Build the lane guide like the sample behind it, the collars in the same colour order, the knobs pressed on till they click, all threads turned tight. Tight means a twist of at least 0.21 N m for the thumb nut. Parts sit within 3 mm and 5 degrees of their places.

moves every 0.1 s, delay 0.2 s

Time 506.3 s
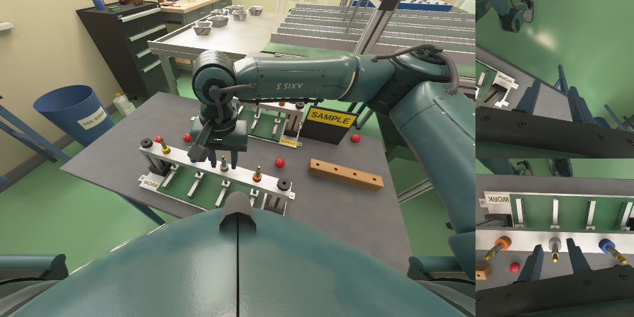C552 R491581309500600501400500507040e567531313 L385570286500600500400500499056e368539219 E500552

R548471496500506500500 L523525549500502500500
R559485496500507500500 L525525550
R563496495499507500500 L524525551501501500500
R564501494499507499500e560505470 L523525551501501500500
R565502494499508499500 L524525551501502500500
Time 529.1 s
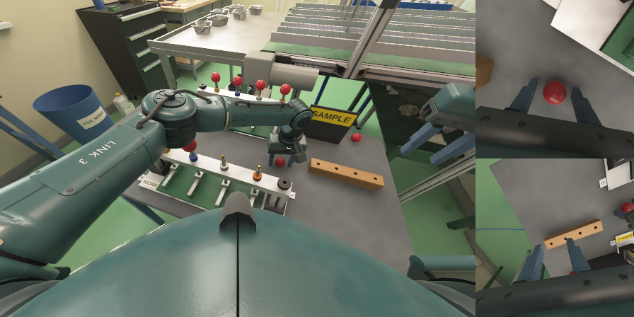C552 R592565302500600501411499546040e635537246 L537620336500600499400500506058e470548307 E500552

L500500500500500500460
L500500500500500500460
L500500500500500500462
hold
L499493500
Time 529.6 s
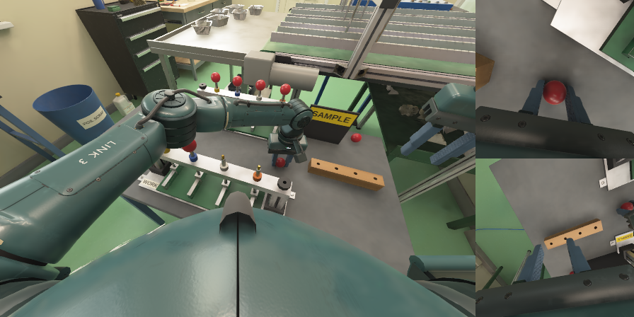C552 R592565302500600501411499546040e635537246 L537620336500600499400500506035e470548307 E500552

L498481499
L491468495e484478507
L478459488e468470511
L465455482e454468511
L459455478e449468507
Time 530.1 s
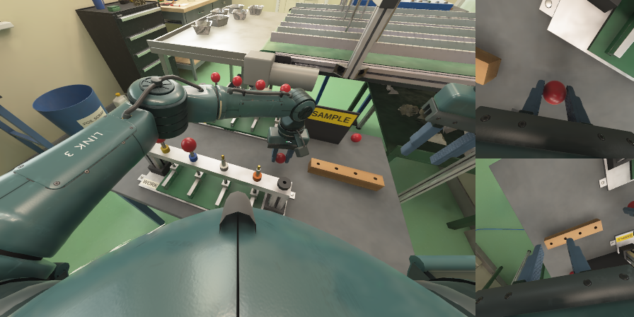C552 R592565302500600501411499546040e635537246 L534610334500600500400500506035e466543308 E500552

L456457476
L455455475
L455457475
L455457475
L455458476e454476487
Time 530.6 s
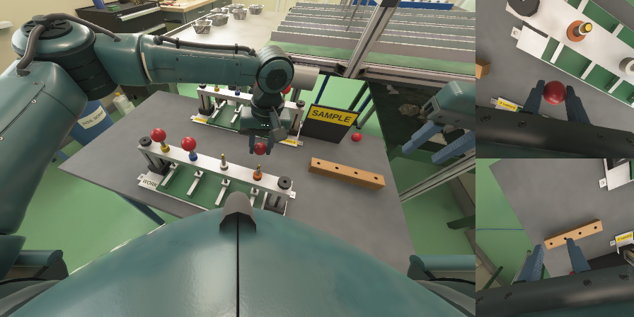C552 R592564302500600501411499546040e635537246 L512586322501600500400501506035e440526311 E500552

L456460477e456478484
L465477481e466488487
L479501488
L491513495
L497509498499500500500
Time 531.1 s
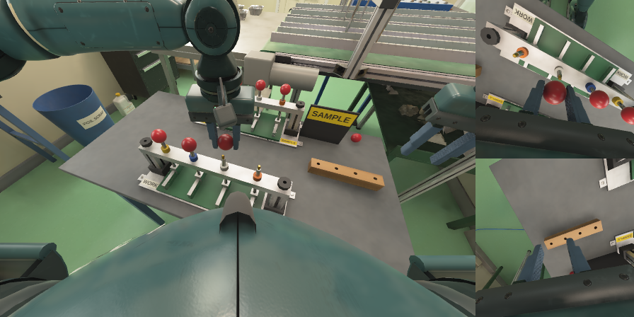C552 R592565302500600501411499546040e635537246 L491569310501600500400501506035e418516304 E500552

L499502499
hold
hold
L500501500
L500502500
L500503500
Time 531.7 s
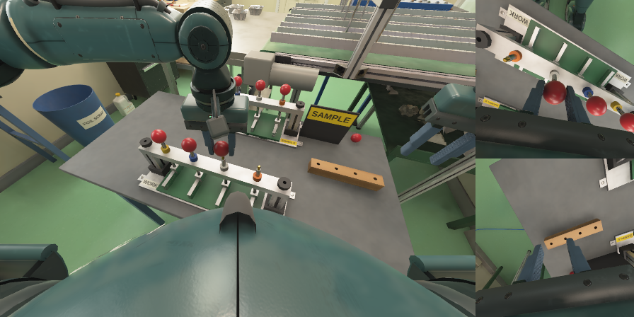C552 R592565302500600501411499546040e635537246 L490573309501600499400501506035e415518303 E500552

L500505500
L500506500
L500506500
L500505500
L500505500
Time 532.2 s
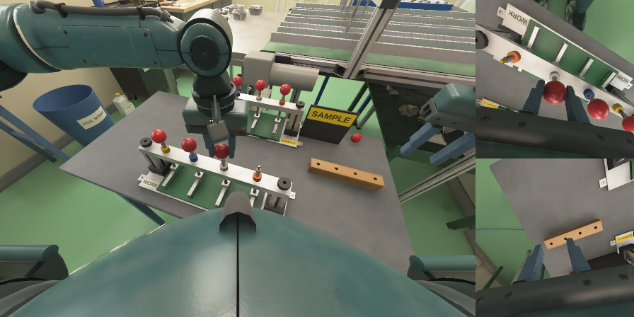C552 R592565302500600501411499546040e635537246 L490575309501600499400501506035e415519304 E500552

L500504500
hold
hold
hold
L500503500
L500507500
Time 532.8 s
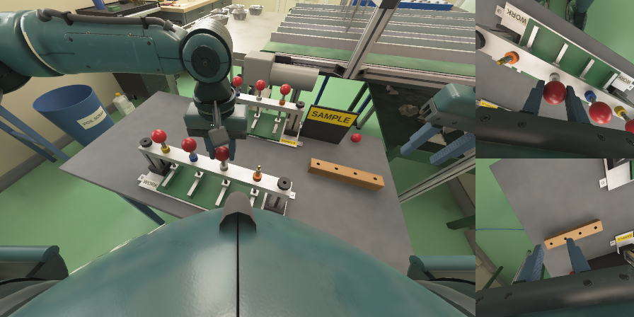C552 R592565302500600501411499546040e635537246 L490577309501600499400501506035e415520304 E500552

L500509500
L499513500
L499515500
L499515500
L499511500
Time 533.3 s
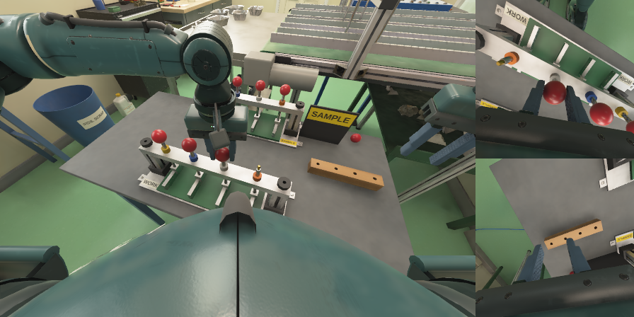C552 R592566303500600501411499546040e635537246 L490578309501600500400501506035e415521305 E500552

L499506500
L499504500
hold
hold
hold
L500500500500500500500
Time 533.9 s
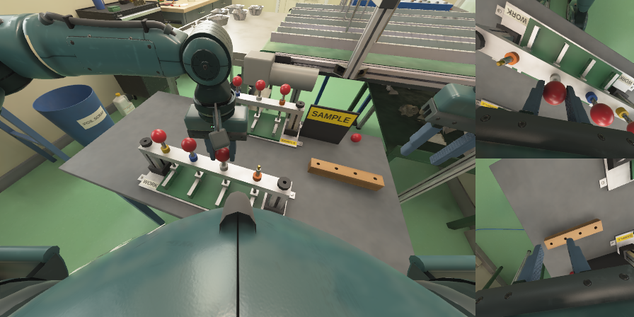C552 R592565302500600501411499546040e635537246 L490578309501600500400501506035e415521304 E500552

hold
hold
hold
L500500500500500500519
hold
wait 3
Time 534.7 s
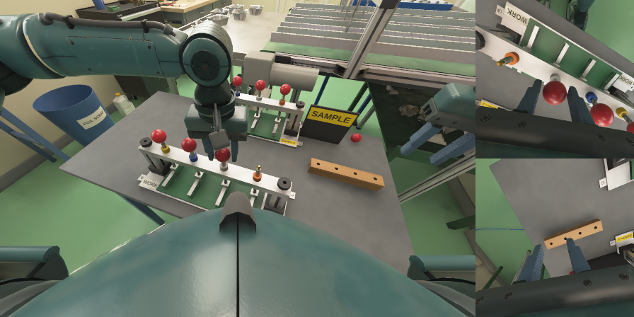C552 R592565302500600501411499546040e635537246 L490578309501600500400501506049e415521304 E500552

hold
R504506509499506500518 L499489500
R508512519499512499500 L498476500
R513519530500519499500 L492464498
R516523538501524500500 L482459495
R519527544501527500500 L465469492
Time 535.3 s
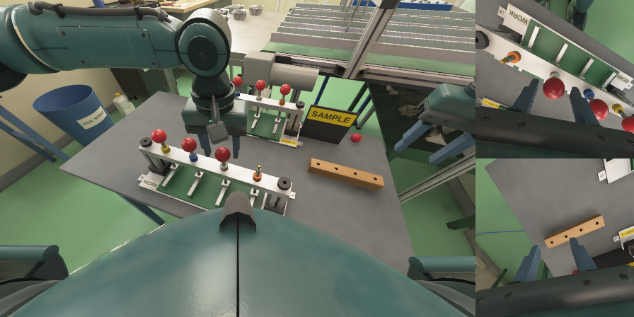C552 R594568306500600500416500554055e635537248 L490573309501600500400501506054e415519303 E500552

R521529548500529500500 L449484489500499500500
R521530548500529499500 L442497487499498500500e447508466
R521530549501530499500 L440503485e447512460
R521530549501530499500 L440505485499499501500
R522530549501531499500 L439505486500499501500
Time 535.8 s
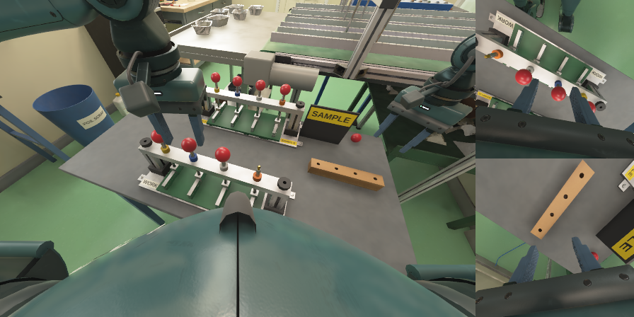C552 R604582330500600499451501587058e632540261 L470560303502600500400502505054e396516291 E500552

R521531549501531499500 L439505486500498501500
R521529548501529500500e476506540 L441504486
R520527546501527500500 L442504486499499501500
R518524542501525499500 L443505487499499501500
R512523530501518499500 L442505487
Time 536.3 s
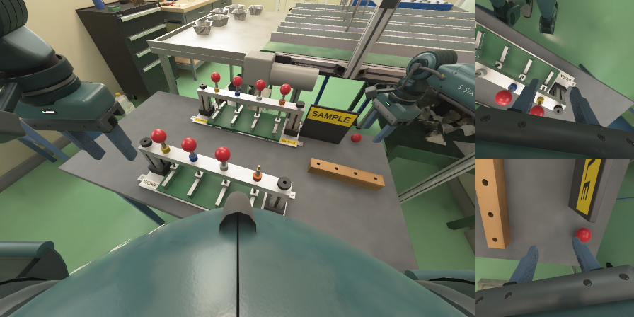C552 R614598355500600499504501600058e622544281 L438562295502600500400502502054e373527263 E500552

R507519518501511499500 L440505486500499501500
R504511508501505499500 L439504485500498501500
R501504503 L440504486
L443504487500499501500
L447504488500499501500
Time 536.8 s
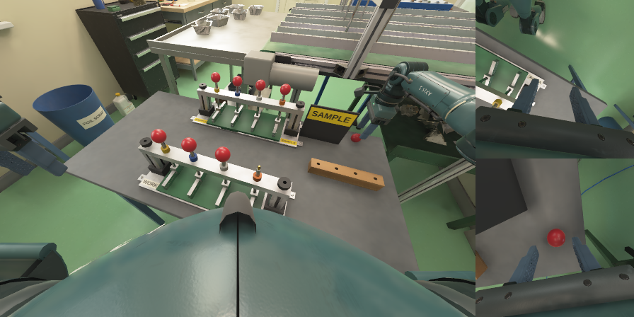C552 R620608369501600500533500595058e608548295 L404564286501600500400501500054e366540226 E500552

L458504490
L469503493500499501500e504497482
L483501497e502494489
hold
hold
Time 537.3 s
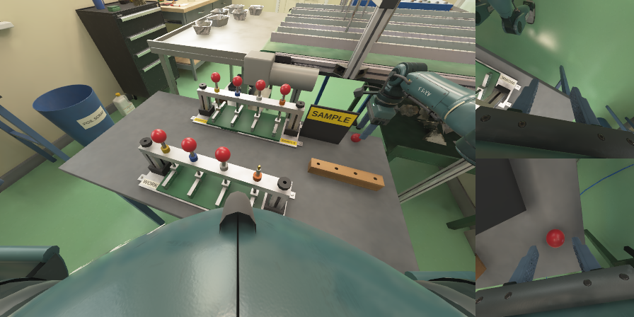C552 R620608369501600500532500595058e609548295 L382566280501600500400501498054e369541213 E500552

hold
hold
hold
R501511501500501501500e495501503 Le502493498
R500522501
R500527501
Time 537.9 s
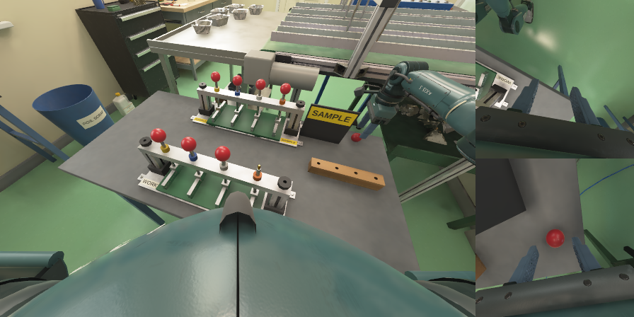C552 R620608369501600500533500595058e608548295 L382565280501600500400501498054e369540213 E500552

R500525500
R500514500
hold
hold
hold
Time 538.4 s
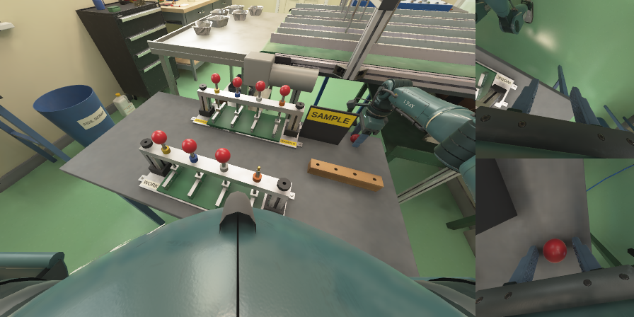C552 R620620369500600500533500594058e605553297 L382567280500600500400500498054e369540212 E500552

hold
hold
R501500500
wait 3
R500500500500500500460
R500500500500500500460
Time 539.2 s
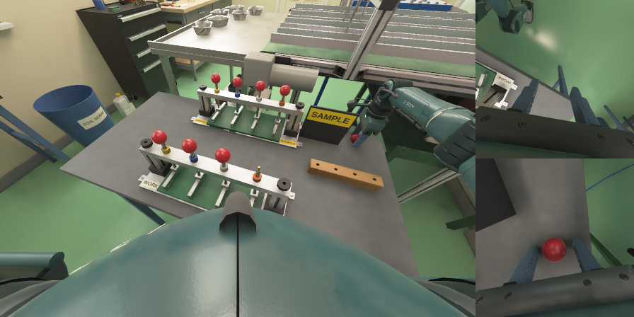C552 R620620369500600500533500594058e605553297 L382567280501600500400501498054e369540212 E500552

R500500500500500500460
R500500500500500500460
R500500500500500500464
hold
R500493500
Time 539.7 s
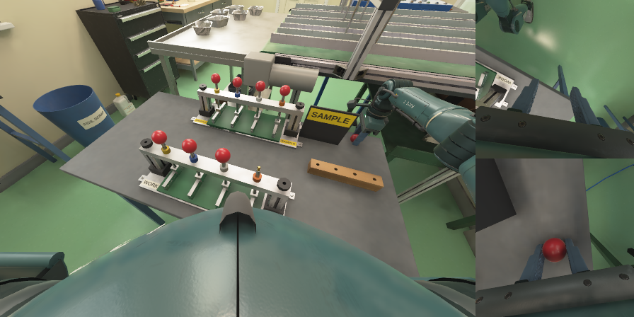C552 R620620369500600500533500594035e605553297 L382567280501600500400501498054e369540212 E500552

R501481500
R501465500
R501451500
R498442499
R493438496
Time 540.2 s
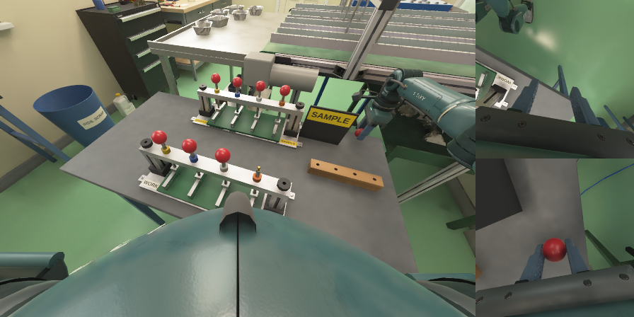C552 R620607369500600500533500594035e608547295 L382567280501600500400501498054e369540212 E500552

R482445490
R469456481
R458470474
R449482470
R445491468
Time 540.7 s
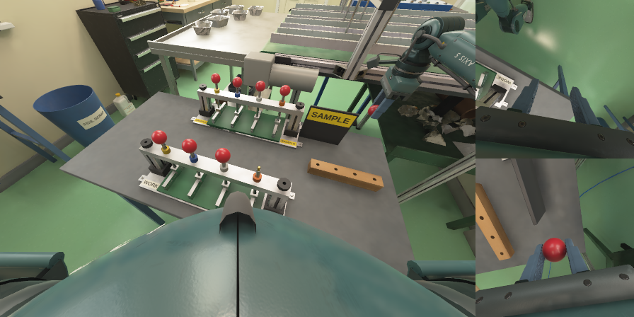C552 R611582363501600501533499594035e614538290 L382567280501600500400501498054e369540212 E500552

R444495467
R444495466
R443495467
R443495467
R443495467e494496508
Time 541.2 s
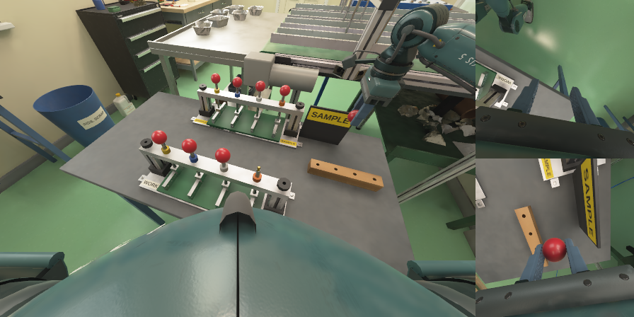C552 R582577346501600501533499594035e621538283 L382567280501600500400501498054e369540212 E500552

R443495467
R442495466
R443495467
R442494467
R442494467
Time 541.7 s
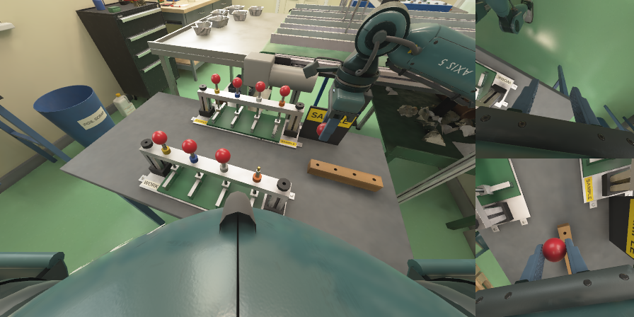C552 R553574327501600501533499594035e616537288 L382567280500600500400500498054e369540212 E500552

R442494466e465490529
R445494468e463487527
R449494470
R456497474
R469503482
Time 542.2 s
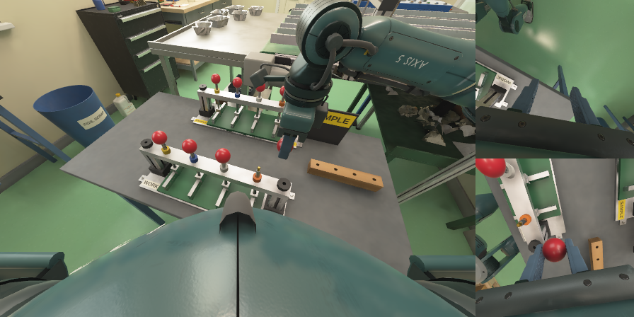C552 R524571309500600501533499594035e599532302 L382567280500600500400500498054e369540212 E500552

R483507490 L500500500
R493505496
hold
hold
hold
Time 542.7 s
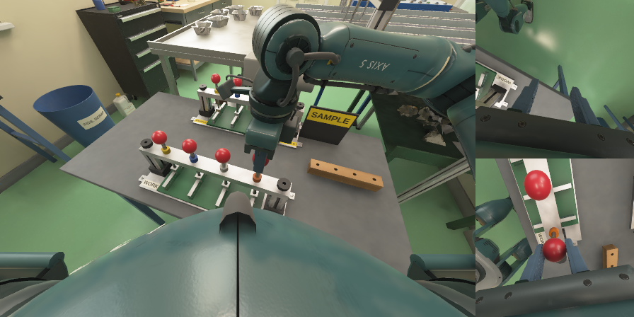C552 R512572302500600500533500594035e586531308 L382567280501600500400501498054e369540212 E500552

R500501500500500501500
R499503499
R499504499
R500505500
R500506500
R500506500
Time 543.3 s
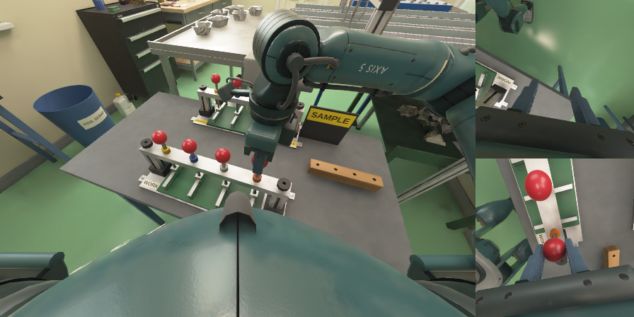C552 R512574302499600500533500594035e586532308 L382567280501600500400501498054e369540212 E500552

R500505500
R500505500
R500504500
hold
hold
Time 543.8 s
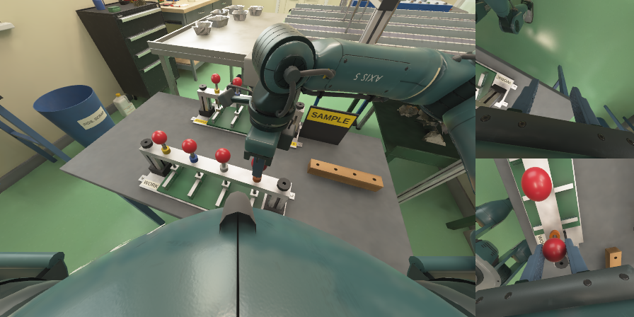C552 R512576302499600500533500594035e587533309 L382567280501600500400501498054e369540212 E500552

R500504500
R500508500
R500509500
R500509500
R500511500
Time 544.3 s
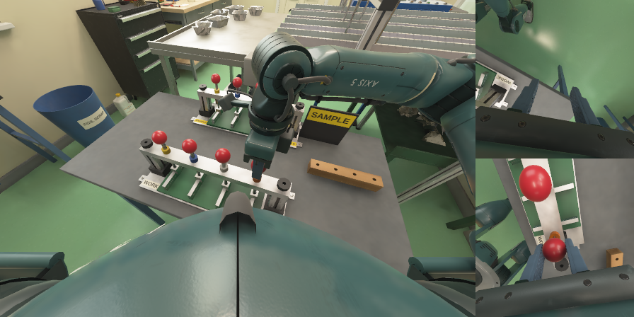C552 R512578302499600500533500594035e587534309 L382567280501600500400501498054e369541212 E500552

R500512500
R500507500
R500503500
R500502500
hold
hold
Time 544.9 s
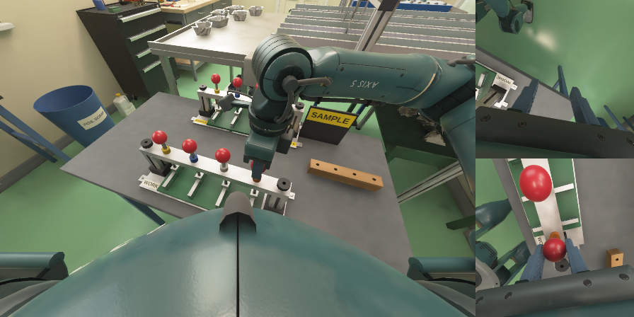C552 R512578302499600501533500594035e587534309 L382567280501600500400501498054e369540212 E500552

hold
R500500500500500500500
hold
hold
hold
R500500500500500500519
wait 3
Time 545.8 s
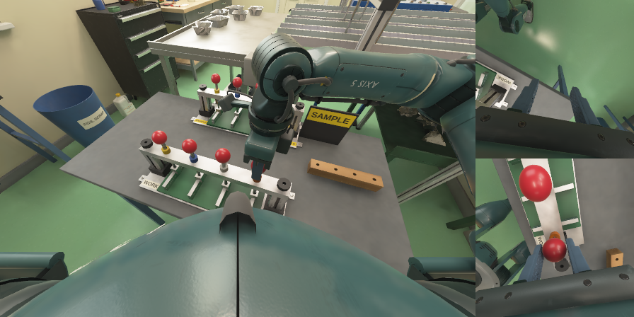C552 R512578302499600501533500594043e587534309 L382567280501600500400501498054e369540212 E500552

hold
hold
hold
R500498500
R500488500
R503477500500499500500
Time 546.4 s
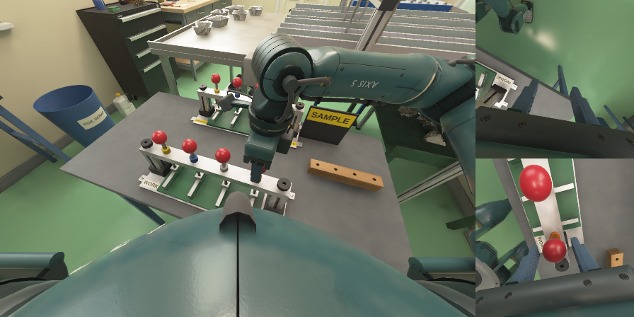C552 R512578302499600501533500594054e587534309 L382567280501600500400501498054e369540212 E500552

R516469499500492500500
R532468499500484500500e531479482
R548480499500476500500e546487472
R558494499500471500500e555505464
R563502499500468500500
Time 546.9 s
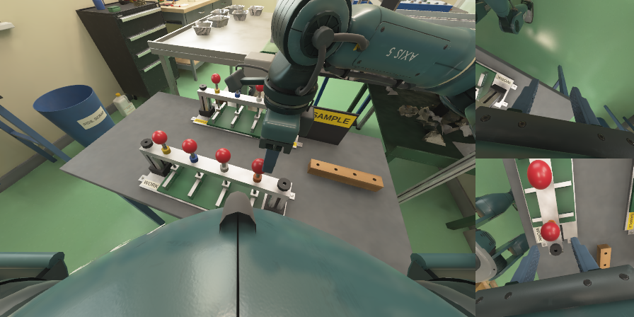C552 R519566302499600501522499598054e593528305 L382567280501600500400501498054e369540212 E500552

R564503499500467499500
R564503499500467499500
R564503499500467499500
R564503499500467499500
R564502499500467499500
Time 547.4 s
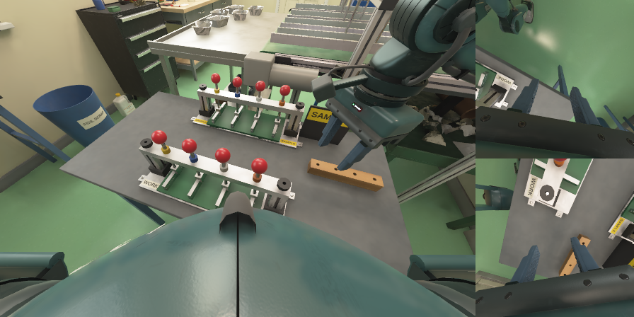C552 R551565302498600501466499594054e621534282 L382567280501600500400501498054e369540212 E500552

R561502499500468499500
R557502499501471499500
R545502500501477499500
R531501500500484499500
R516501501500491499500
